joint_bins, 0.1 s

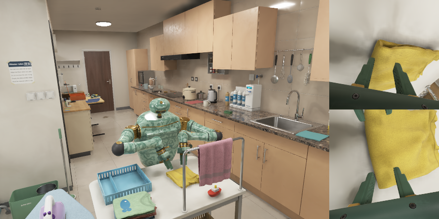R joints 105 37 -97 140 -145 85 -16, 411 -52 59, 33 33 -89, 92 11 39, 38. L joints 92 35 -83 142 94 -111 55, 404 68 60, 36 -22 -91, 93 13 34, 38. Torso joints 196. Base. Camera 1690 -656 824, -89 40 -22, 42 91 -3

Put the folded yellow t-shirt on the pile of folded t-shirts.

128 128 128 129 127 128 128 88 128 128 128 128 128 128 128 87 128 128 128 128
